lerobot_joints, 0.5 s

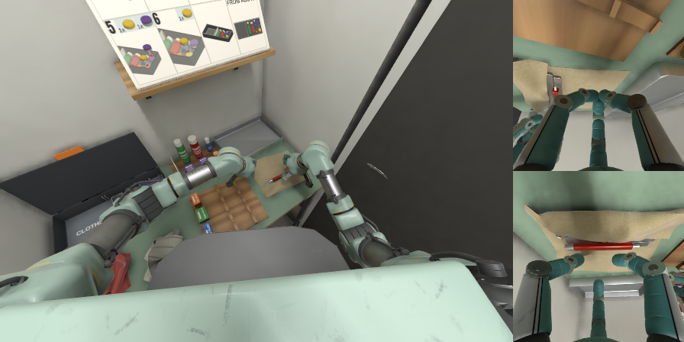R joints 20 16 -16 98 55 -103 -30, 550 -191 877, 42 17 -89, 9 97 23, 47, tips 0 -33 145, 27 16 145, -27 16 145. L joints 47 15 -72 81 54 -69 -23, 570 -25 862, 42 -33 -85, 34 92 -19, 0, tips 0 9 145, 7 -4 145, -6 -4 145. Torso joints 508. Base. Head -5 55. Camera 98 -7 1532, 57 -5 -82, -9 -100 0
{"right_j1.pos": 20.4, "right_j2.pos": 15.6, "right_j3.pos": -16.1, "right_j4.pos": 97.5, "right_j5.pos": 55.0, "right_j6.pos": -103.2, "right_j7.pos": -30.4, "right_grip.pos": 33, "right_thumb_x.pos": 0.0, "right_thumb_y.pos": -32.5, "right_thumb_z.pos": 145.4, "right_index_x.pos": 27.2, "right_index_y.pos": 15.8, "right_index_z.pos": 145.1, "right_middle_x.pos": -26.7, "right_middle_y.pos": 15.7, "right_middle_z.pos": 145.3, "left_j1.pos": 47.2, "left_j2.pos": 14.8, "left_j3.pos": -71.8, "left_j4.pos": 81.5, "left_j5.pos": 53.8, "left_j6.pos": -69.0, "left_j7.pos": -23.5, "left_grip.pos": 0, "left_thumb_x.pos": 0.0, "left_thumb_y.pos": 8.8, "left_thumb_z.pos": 145.1, "left_index_x.pos": 6.9, "left_index_y.pos": -3.9, "left_index_z.pos": 144.8, "left_middle_x.pos": -6.5, "left_middle_y.pos": -3.8, "left_middle_z.pos": 144.9, "t1.pos": 507.8, "forward.pos": 0.0, "left.pos": 0.0, "turn_left.pos": 0.0, "pan.pos": -5.0, "tilt.pos": 54.9}

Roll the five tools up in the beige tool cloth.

{"right_j1.pos": 26.5, "right_j2.pos": 12.5, "right_j3.pos": -18.2, "right_j4.pos": 89.5, "right_j5.pos": 52.8, "right_j6.pos": -101.1, "right_j7.pos": -31.5, "right_grip.pos": 29, "right_thumb_x.pos": 0.0, "right_thumb_y.pos": -29.1, "right_thumb_z.pos": 146.4, "right_index_x.pos": 24.7, "right_index_y.pos": 13.9, "right_index_z.pos": 145.7, "right_middle_x.pos": -24.1, "right_middle_y.pos": 13.7, "right_middle_z.pos": 145.8, "left_j1.pos": 45.8, "left_j2.pos": 21.4, "left_j3.pos": -73.7, "left_j4.pos": 93.3, "left_j5.pos": 60.2, "left_j6.pos": -62.0, "left_j7.pos": -35.9, "left_grip.pos": 0, "left_thumb_x.pos": 0.0, "left_thumb_y.pos": 2.6, "left_thumb_z.pos": 142.3, "left_index_x.pos": -1.4, "left_index_y.pos": 0.7, "left_index_z.pos": 140.1, "left_middle_x.pos": 2.0, "left_middle_y.pos": 1.5, "left_middle_z.pos": 140.1, "t1.pos": 507.8, "forward.pos": -0.1, "left.pos": 0.1, "turn_left.pos": 0.0, "pan.pos": -5.0, "tilt.pos": 54.9}
